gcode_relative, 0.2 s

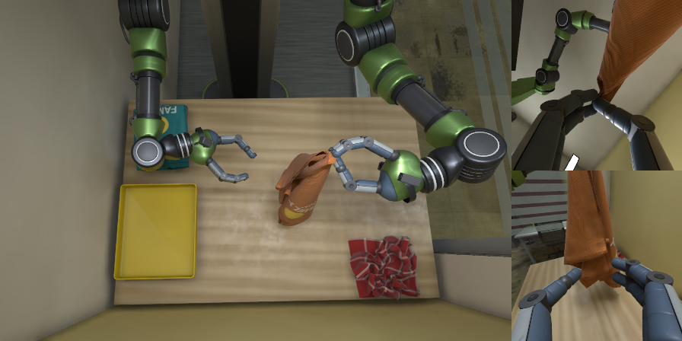R 467 11 303, 37 90 -23, 93 -37 3, 43, tips 0 -31 146, 12 29 147, -12 29 147. L 515 173 550, -31 -95 5, 88 -31 -35, 0, tips 0 3 141, 12 -7 145, -12 -5 144. Base. Camera 662 23 1093, -22 2 -97, 2 100 1

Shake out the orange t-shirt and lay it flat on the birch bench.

T1 G91 G1 X-2.3 Y1.8 Z1.1 A0.2 B0.4 C0.6 S44.3
T1 M100 (thumb) 0.0 -0.9 0.0
T2 G91 G1 X-2.2 Y1.6 Z-0.4 A-0.3 B-0.2 C-2.9 S0.0
